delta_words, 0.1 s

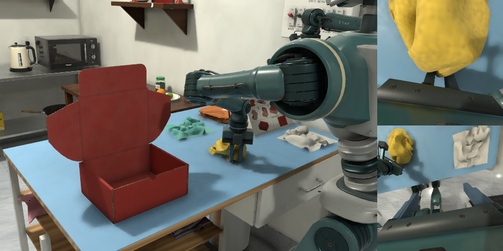R 435 246 1270, 0 100 0, 78 0 63, 110. L 193 554 1194, -1 100 0, 100 1 -9, 20. Base. Camera 570, 1 33 94, 100 -3 0

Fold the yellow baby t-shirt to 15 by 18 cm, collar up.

R right 0 L down 1 away 1 tipaway 0 close 9 B500500500
